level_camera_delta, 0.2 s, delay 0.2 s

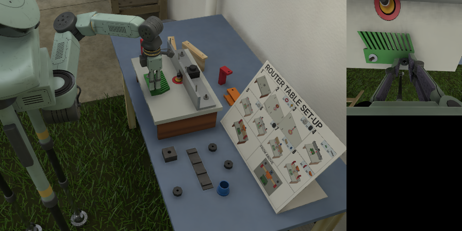R -74 862 1037, 0 100 0, 33 0 -94, 20. Base. Camera 1030, 0 71 70, 100 -1 0

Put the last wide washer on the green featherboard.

R500511500500500500495 B500500500
